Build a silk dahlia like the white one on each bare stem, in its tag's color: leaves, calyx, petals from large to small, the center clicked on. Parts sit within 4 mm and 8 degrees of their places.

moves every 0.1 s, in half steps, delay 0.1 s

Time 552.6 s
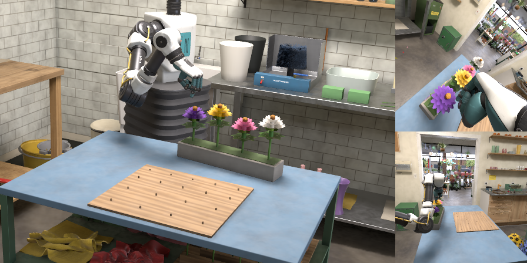C518 R501634767500600500597500476000t521544580i518548625m506544574r490540567l478539560e445648809

R450438479
R466456487
R485478495
hold
hold
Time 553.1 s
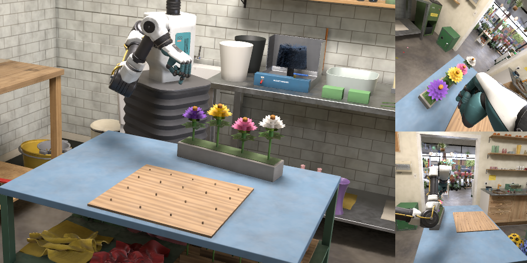C518 R491623762500600500597500477000t521544580i517548625m506544574r490540567l478539560e436636803

hold
R500496504
Rt500501502i499503501m500500501
Rt499498518i499517504m499501512r500499504l500500501
Rt497481538i500533504m498509532r500501524l501497514
Rt496458540i503549499m498538546r498528550l499510539
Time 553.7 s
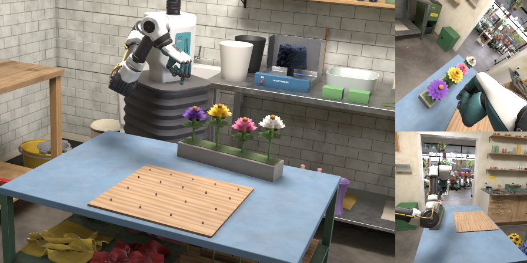C518 R491623762500600500597500477000t520544591i516558627m506543581r490539569l478539560e436636803

Rt496448525i504537498m498559538r498555550l495543547
Ri504529495m500545519r498564529l493565528
Rm500526502r500537507l495554505
R501496503t499493498m500512499r500518498l500524495
Rr500508498l501509496
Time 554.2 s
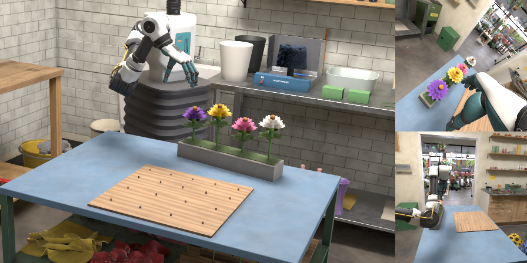C518 R491623762500600500597500477096t515490624i521605625m504600625r488600623l471599605e436636803

Rr500506499l500504497
Rt500499500
hold
hold
hold
hold
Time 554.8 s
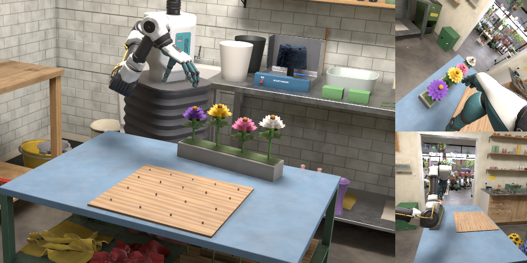C518 R491623762500600500597500477096t515487623i521606624m504606625r488607622l473601604e436636803

hold
hold
hold
hold
hold
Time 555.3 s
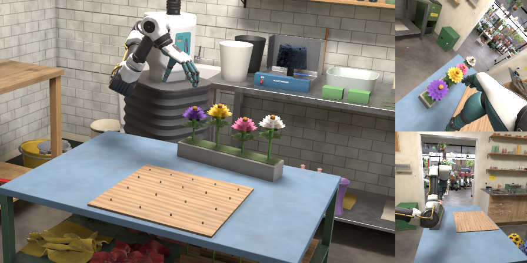C518 R491623762500600500597500477096t515488623i521606624m504606625r488607622l473601604e436636803

hold
hold
hold
hold
hold
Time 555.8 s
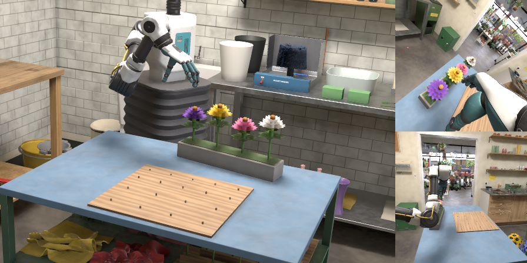C518 R491623762500600500597500477096t515488623i521606624m504606625r488607622l473601604e436636803

done
